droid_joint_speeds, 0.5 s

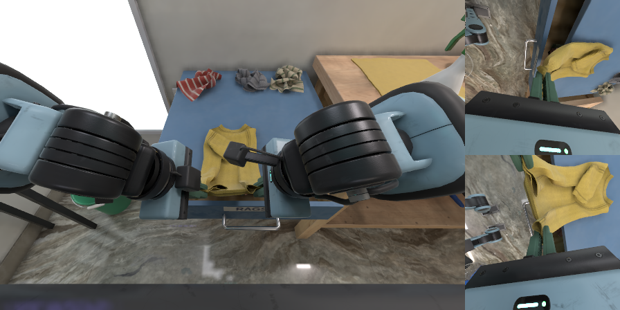R joints 111 30 -74 138 -107 95 11, 374 -54 244, 29 23 -93, 96 0 29, 5. L joints 138 39 -102 141 76 -63 15, 372 63 243, 27 -34 -90, 96 1 29, 4. Torso joints 354. Base. Head 0 52. Camera 207 0 569, 62 0 -79, 0 -100 0

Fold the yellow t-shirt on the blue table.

[-0.01, -0.02, 0.03, 0.03, 0.12, 0.02, 0.06, 1.00, 0.00, 0.00, 0.04, 0.02, 0.13, 0.00, 0.00, 1.00, 0.000, 0.000, 0.000, 0.000, 0.00, 0.00]
